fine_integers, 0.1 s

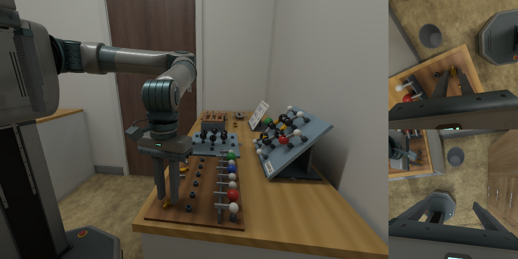R 453 -173 288, 0 0 -100, 0 -100 0, 128. L 593 66 30, 0 0 -100, -100 1 0, 29. Base. Camera 834 -285 337, -40 87 -29, 91 42 -2
45271,-17340,28783,31413,-16,-27,12800,59272,6570,2979,-22069,22354,-54,2919,0,0,0

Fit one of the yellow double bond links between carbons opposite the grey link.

45285,-17343,28777,31400,-15,-42,12800,59268,6550,1583,-22039,22371,-74,2919,10,3,-5
